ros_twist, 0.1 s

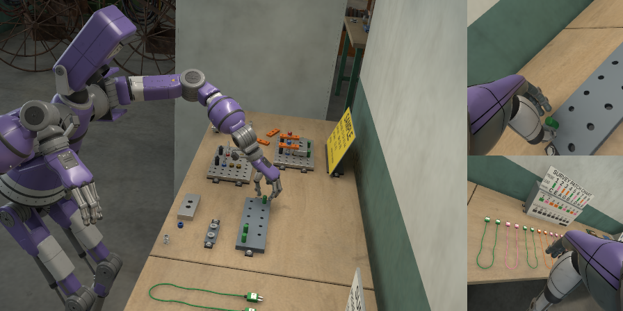R 375 -407 318, 0 0 -100, 92 -38 0, 96, tips 15 -12 123, 21 106 124, 4 106 125, -13 107 122. L 682 208 56, 0 0 -100, -100 9 0, 28, tips 15 -25 125, 24 -68 125, 6 -69 125, -10 -40 66. Base. Camera 939 -1139 954, -24 84 -48, 95 31 7

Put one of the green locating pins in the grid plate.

right_twist: {linear: {x: 0.000, y: 0.000, z: 0.000}, angular: {x: 0.00, y: 0.00, z: 0.00}}
right_gripper: {position: 0.096}
right_thumb: {thumb_x: 0.000, thumb_y: 0.000, thumb_z: 0.000}
right_index: {index_x: 0.000, index_y: 0.000, index_z: 0.000}
right_middle: {middle_x: 0.000, middle_y: 0.000, middle_z: 0.000}
right_ring: {ring_x: 0.000, ring_y: 0.000, ring_z: 0.000}
left_twist: {linear: {x: 0.002, y: 0.005, z: -0.031}, angular: {x: 0.00, y: 0.00, z: 0.00}}
left_gripper: {position: 0.029}
left_thumb: {thumb_x: 0.000, thumb_y: 0.000, thumb_z: 0.000}
left_index: {index_x: 0.000, index_y: 0.000, index_z: 0.000}
left_middle: {middle_x: 0.000, middle_y: 0.000, middle_z: 0.000}
left_ring: {ring_x: 0.000, ring_y: 0.000, ring_z: 0.000}
cmd_vel: {linear: {x: 0.000, y: 0.000}, angular: {z: 0.00}}
